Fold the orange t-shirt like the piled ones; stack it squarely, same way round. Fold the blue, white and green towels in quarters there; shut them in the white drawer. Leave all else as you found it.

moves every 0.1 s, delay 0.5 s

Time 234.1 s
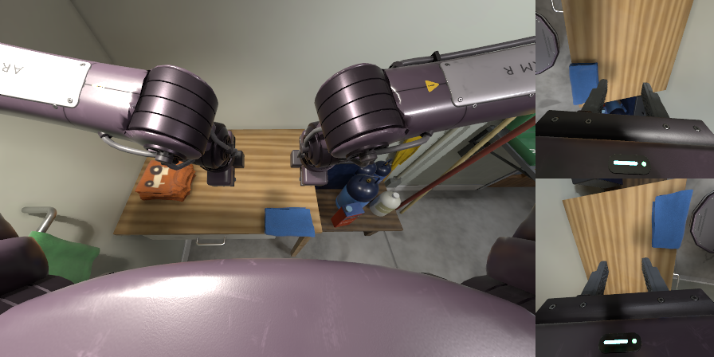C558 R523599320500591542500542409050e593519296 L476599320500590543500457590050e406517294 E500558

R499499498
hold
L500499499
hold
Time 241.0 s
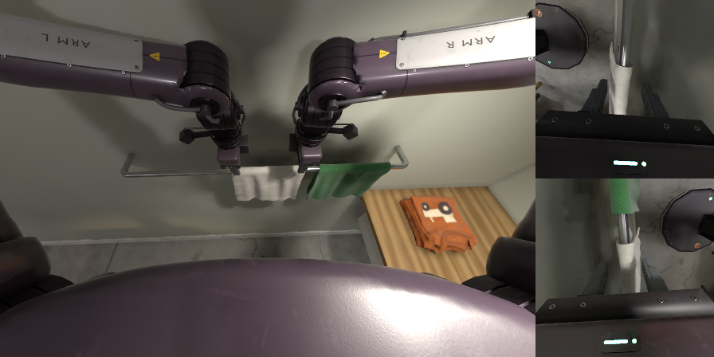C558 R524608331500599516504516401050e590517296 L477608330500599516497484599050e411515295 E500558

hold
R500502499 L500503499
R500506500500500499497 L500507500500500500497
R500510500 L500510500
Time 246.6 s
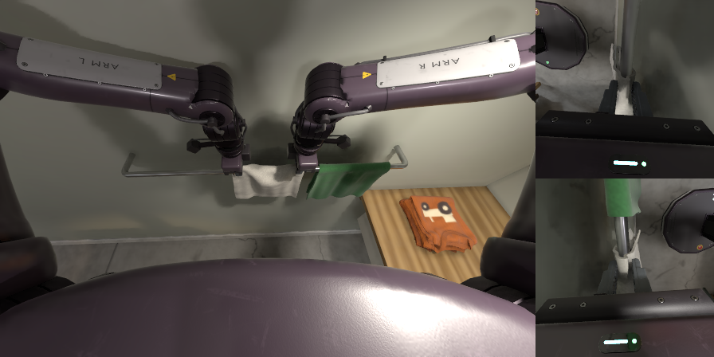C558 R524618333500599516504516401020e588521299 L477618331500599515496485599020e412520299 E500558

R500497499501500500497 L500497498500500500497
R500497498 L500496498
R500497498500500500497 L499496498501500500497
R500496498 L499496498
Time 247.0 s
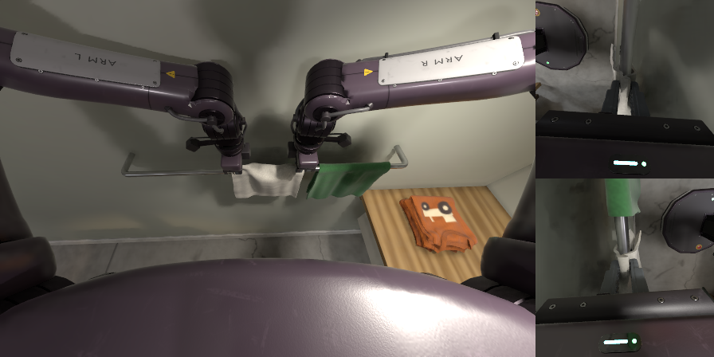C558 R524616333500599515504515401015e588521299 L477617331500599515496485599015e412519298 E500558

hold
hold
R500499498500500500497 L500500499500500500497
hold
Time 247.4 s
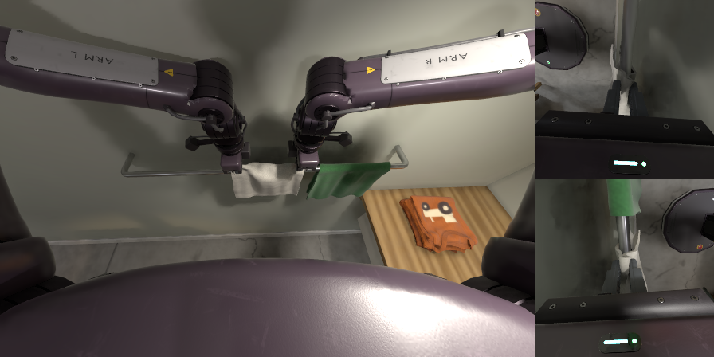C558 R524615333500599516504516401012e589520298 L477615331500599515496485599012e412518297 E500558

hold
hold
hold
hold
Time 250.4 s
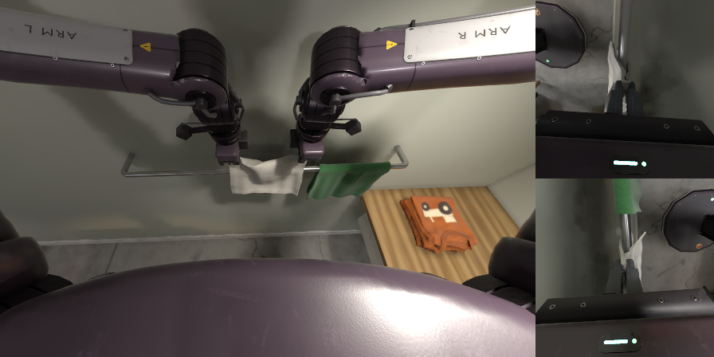C558 R524604332500598517503517402005e590515295 L477604330500598517496483598005e410514294 E500558

R500473491502501500500e499483485 L500473492502500501500e501485486
R499474490e499484484 L500474491502501500500e501483483
R499478489501501500500e499484483 L500478490e500486485
R500482488502501500500e500488486 L499482489501501500500
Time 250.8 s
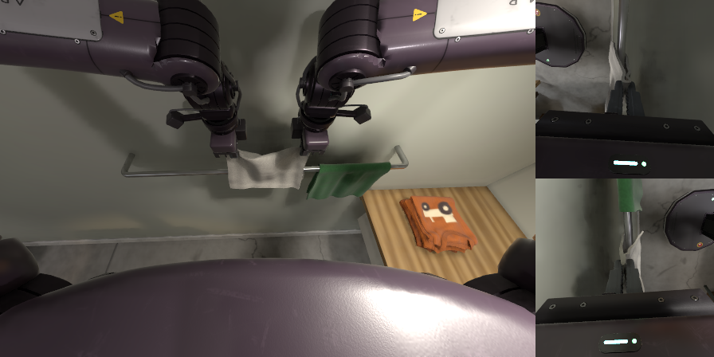C558 R524594330500598519504519402005e590507290 L477594329500598519497481598005e410506289 E500558

R500487487e503494491 L500487489
R500490487501501500500e503496493 L500490488502500500500
R500493485501501500500 L500493486502501501500
R500494482502501500500 L500495484
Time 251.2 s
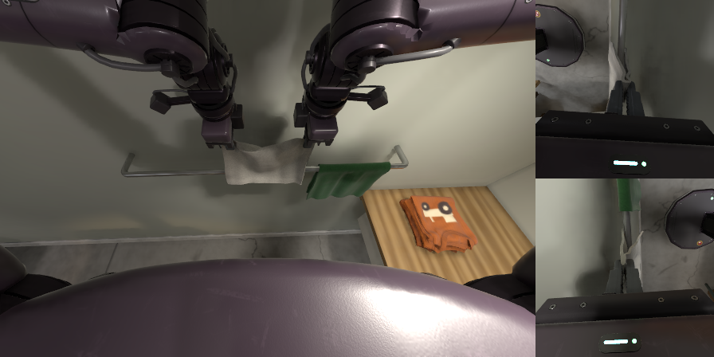C558 R524582327500598521503521402005e590499282 L477582326500598521498479598005e410499282 E500558

R500496480 L500496482501501500500
R500497481501500501500 L500496482
R500498482501501501500 L500498483501500500500
R500499485501501500500 L500499486
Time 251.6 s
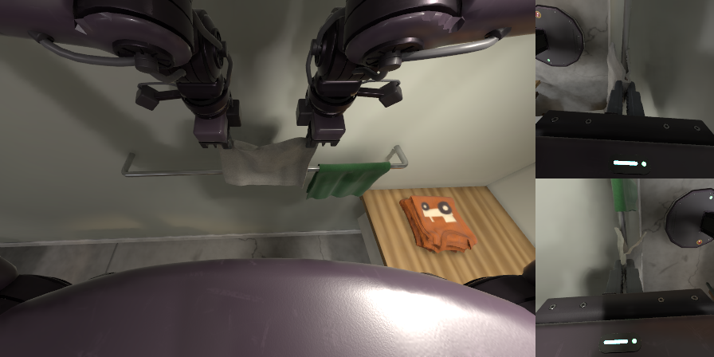C558 R524577321500597523501523403005e592495276 L477577320500597524499476597005e408496276 E500558

R500499492 L500499492
R499499497 L500499497500501500500
L500500499
R500500499501500500500
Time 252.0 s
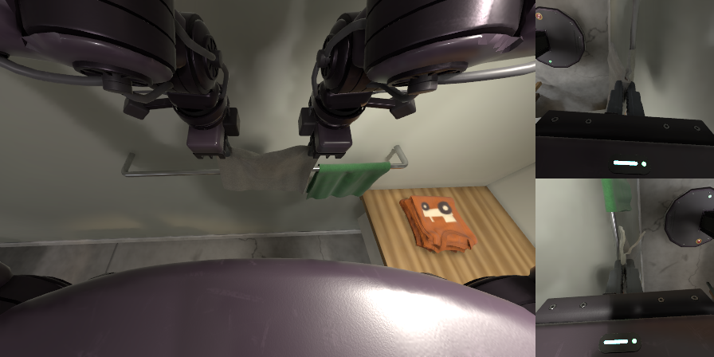C558 R524575314500597525500525403005e594495274 L477575314500597525500475597005e406496274 E500558

hold
hold
hold
hold
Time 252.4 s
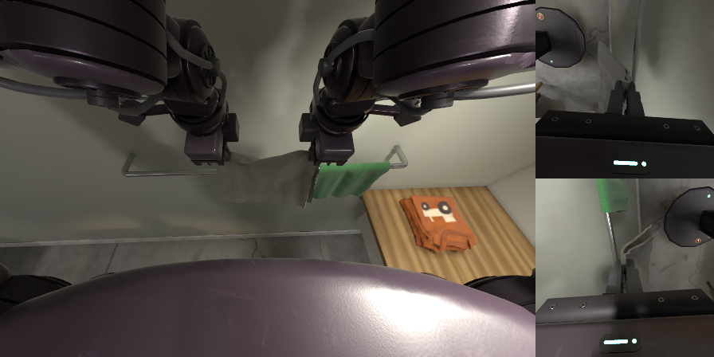C558 R524575311500597525500525403005e594495273 L477575311500597525500475597005e405496274 E500558

hold
hold
R500499498 L500499498
hold
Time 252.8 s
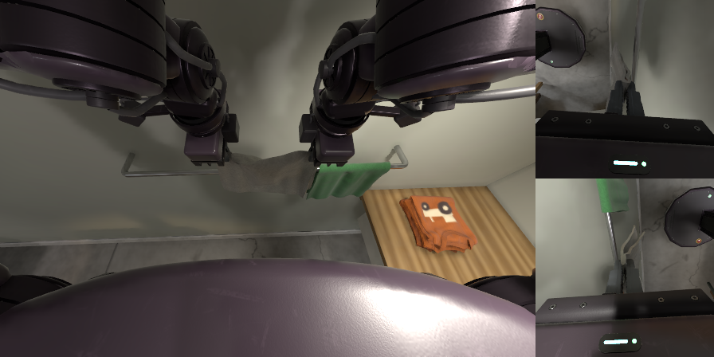C558 R524575311500597526500526403005e594495273 L477575311500597525500475597005e405496273 E500558

hold
hold
hold
L500500499
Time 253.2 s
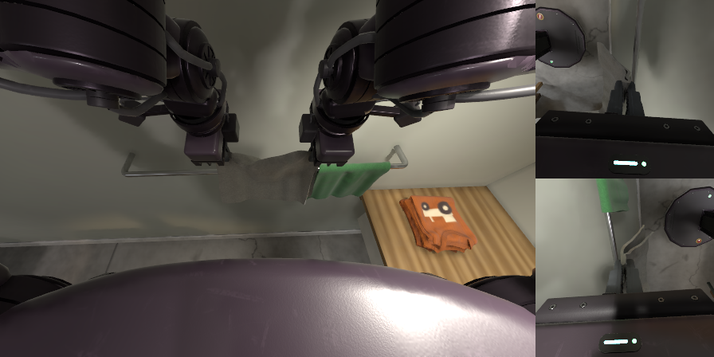C558 R524575311500597526500526403005e594495273 L477575311500597525500475597005e405496274 E500558

hold
hold
hold
hold
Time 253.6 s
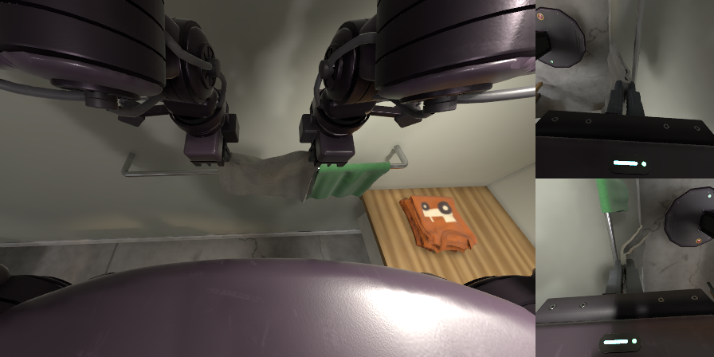C558 R524575311500597526500526403005e595495273 L477575311500597525500475597005e405496273 E500558

hold
hold
hold
hold
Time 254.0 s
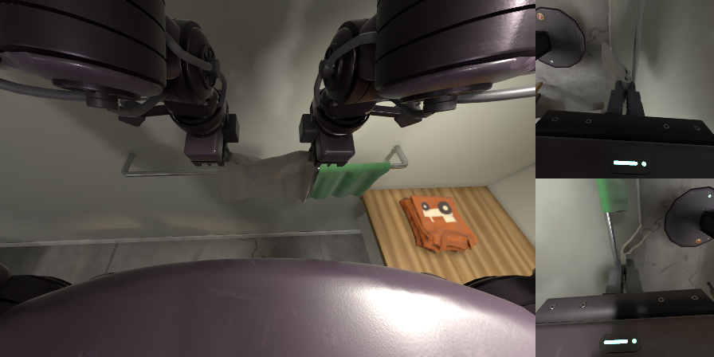C558 R524575311500597526500526403005e595495273 L477575311500597525500475597005e405496273 E500558

hold
hold
hold
hold
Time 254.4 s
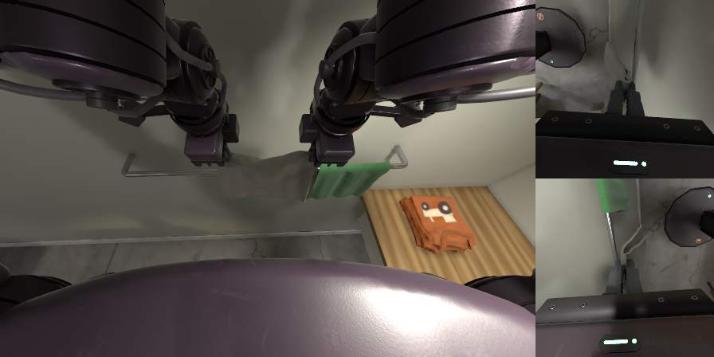C558 R524575311500597526500526403005e595495273 L477575311500597525500475597005e405496274 E500558

hold
hold
hold
hold
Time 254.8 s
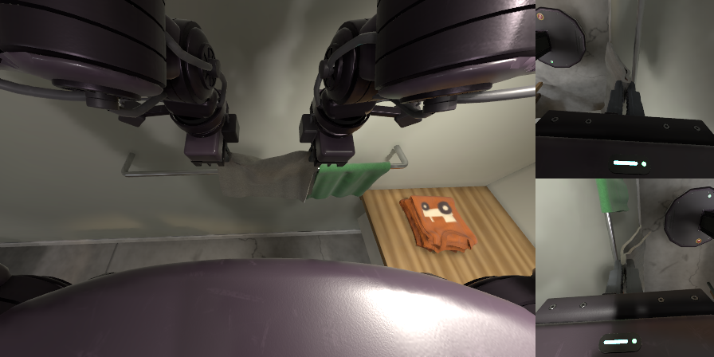C558 R524575311500597526500526403005e595495273 L477575311500597525500475597005e405496273 E500558

hold
hold
hold
hold
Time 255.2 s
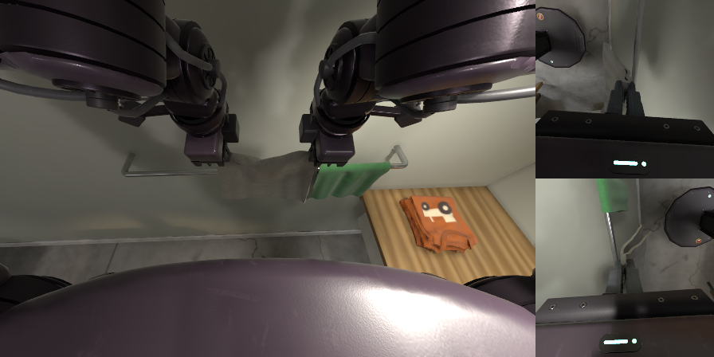C558 R524575311500597526500526403005e595495273 L477575311500597525500475597005e405496274 E500558

hold
hold
hold
hold
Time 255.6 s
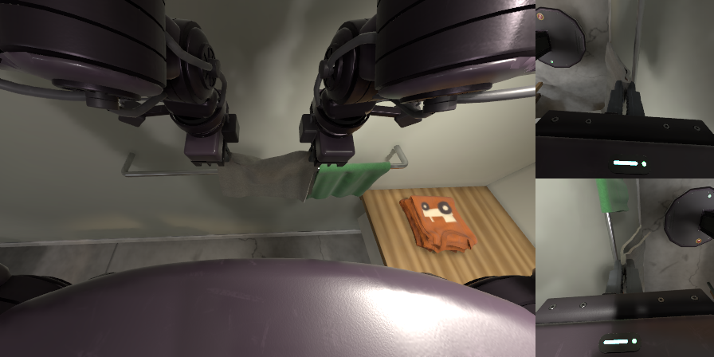C558 R524575311500597526500526403005e595495273 L477575311500597525500475597005e405496274 E500558

hold
hold
hold
hold
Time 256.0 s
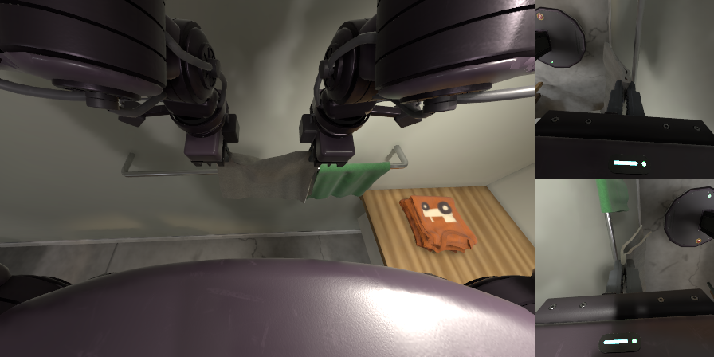C558 R524575311500597526500526403005e595495273 L477575311500597525500475597005e405496274 E500558

hold
hold
B501499497
B502498492
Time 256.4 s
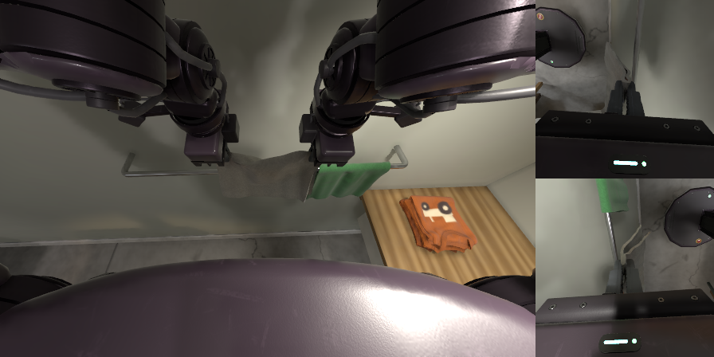C558 R524575311500597526500526403005e595495273 L477575311500597525500475597005e405496274 E500558

B503496485
B504494478
B506492471
B507490465
B508488459
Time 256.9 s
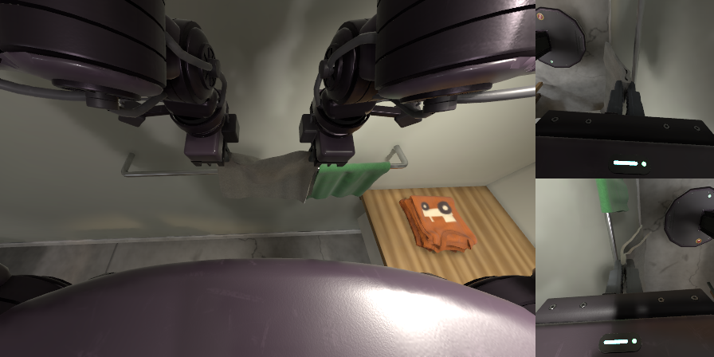C558 R524575311500597526500526403005e595495273 L477575311500597525500475597005e406496274 E500558

B509486453
B510485448
B511484443
B512482438
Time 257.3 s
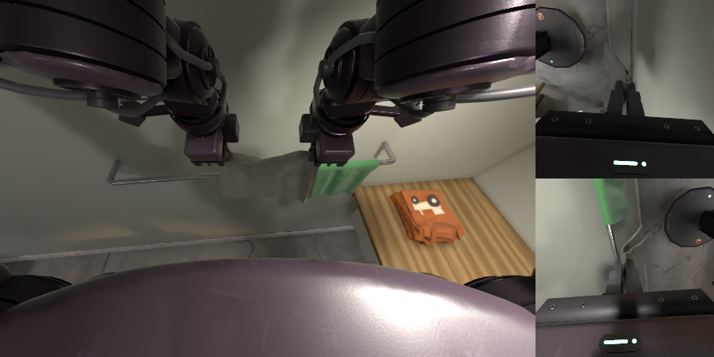C558 R524575311501597526500526403005e595495273 L477575311501597526500474597005e406496274 E500558

B512481434
B513480430
B514479426
B514477423
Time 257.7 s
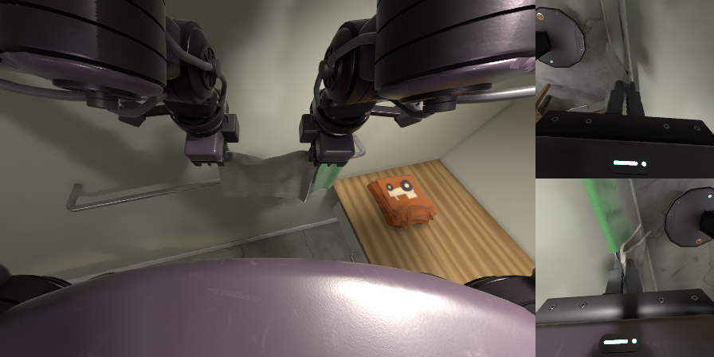C558 R524575311500597526500526403005e597495271 L477575311500597526500474597005e408496276 E500558

B514477422
B515476420
B515476418
B515476417
